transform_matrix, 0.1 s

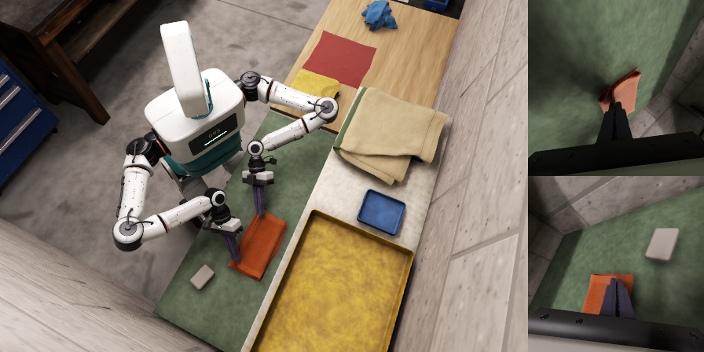R 499 -188 49, 67 -22 -71, -72 -42 -56, 3. L 415 -6 50, 66 -46 -59, 75 36 56, 3. Base. Camera 779 -263 1298, -35 27 -90, 62 78 -1
right matrix: 0.172 -0.720 0.672 0.499 -0.882 -0.417 -0.220 -0.188 0.438 -0.555 -0.707 0.049; gripper: 0.003
left matrix: 0.043 0.747 0.663 0.415 0.815 0.358 -0.456 -0.006 -0.578 0.560 -0.594 0.050; gripper: 0.003
base: 0.000 0.000 0.000

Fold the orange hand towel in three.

right matrix: 0.167 -0.712 0.682 0.493 -0.888 -0.409 -0.210 -0.191 0.428 -0.571 -0.701 0.044; gripper: 0.001
left matrix: 0.049 0.741 0.670 0.408 0.818 0.355 -0.452 -0.010 -0.573 0.570 -0.589 0.045; gripper: 0.000
